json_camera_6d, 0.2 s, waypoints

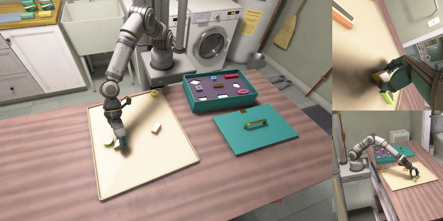R -187 128 667, -23 71 66, 48 67 -56, 29, tips 13 18 104, 20 59 105, 6 60 105. Base. Camera 1478, 2 -65 -76
{"arm": {"position": [-0.187, 0.128, 0.667], "rotation": [0.849, -0.189, 0.494, 0.478, 0.675, -0.563], "gripper": 0.029, "thumb": [0.013, 0.018, 0.104], "index": [0.020, 0.059, 0.105], "middle": [0.006, 0.060, 0.105]}, "base": [0.000, 0.000, 0.000]}

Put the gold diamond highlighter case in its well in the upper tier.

{"arm": {"position": [-0.177, 0.114, 0.666], "rotation": [0.853, -0.185, 0.489, 0.469, 0.681, -0.562], "gripper": 0.014, "thumb": [0.014, 0.031, 0.102], "index": [0.019, 0.052, 0.104], "middle": [0.005, 0.054, 0.103]}, "base": [-0.001, 0.000, 0.000]}
